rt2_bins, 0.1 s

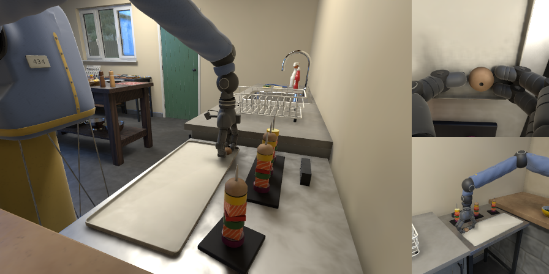R 805 88 7, 2 1 -100, 13 99 1, 41, tips 0 -33 159, 15 31 160, -15 31 160. Camera 917 -664 340, -24 91 -34, 97 25 1

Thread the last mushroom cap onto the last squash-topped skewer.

0 128 128 128 128 128 128 202 128 131 128 128 126 128 128 126 128
